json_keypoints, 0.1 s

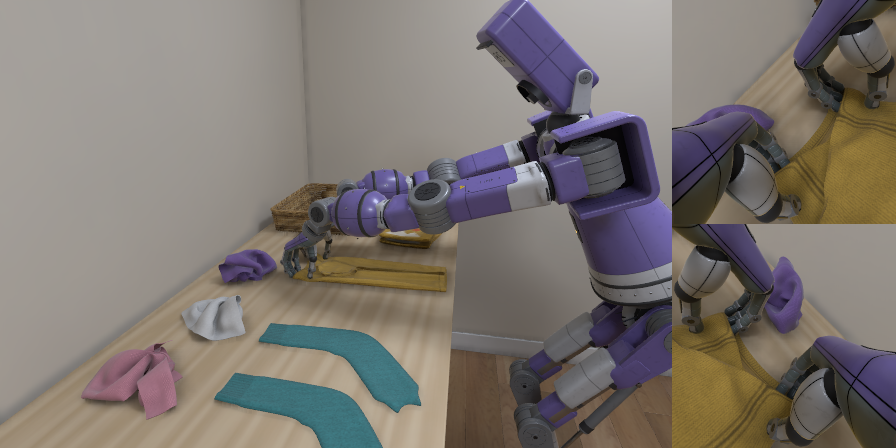R 731 -63 818, -3 -1 -100, 94 34 -3, 27, tips 15 25 125, 21 66 126, 4 69 125, -13 71 121. L 732 64 817, -3 1 -100, -94 34 3, 28, tips 15 -25 125, 21 -67 126, 4 -69 125, -13 -71 121. Base. Camera 308 1155 1333, 27 -91 -30, -96 -28 -3
{"right": {"points": [734.9, -62.4, 937.6, 709.1, -71.6, 818.4, 753.3, -55.4, 816.9], "thumb": [14.9, 25.5, 124.5], "index": [21.1, 65.9, 125.8], "middle": [4.2, 69.3, 125.3], "ring": [-12.6, 70.7, 121.2]}, "left": {"points": [735.1, 62.4, 937.2, 708.9, 72.5, 818.1, 754.2, 56.0, 816.5], "thumb": [14.9, -25.2, 124.5], "index": [21.0, -67.5, 125.5], "middle": [3.7, -69.3, 125.4], "ring": [-12.9, -70.9, 121.1]}, "base": [0.0, 0.0, 0.000]}

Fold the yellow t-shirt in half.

{"right": {"points": [732.1, -63.9, 936.4, 710.3, -71.8, 817.1, 746.3, -58.5, 815.8], "thumb": [15.0, 30.0, 124.5], "index": [21.2, 59.4, 125.7], "middle": [4.2, 64.3, 125.3], "ring": [-12.6, 66.6, 121.2]}, "left": {"points": [731.5, 64.4, 935.1, 708.8, 73.0, 815.9, 746.3, 59.4, 814.5], "thumb": [14.8, -29.7, 124.5], "index": [21.0, -61.9, 125.4], "middle": [3.7, -64.2, 125.3], "ring": [-12.8, -66.8, 121.1]}, "base": [0.1, 0.0, 0.000]}
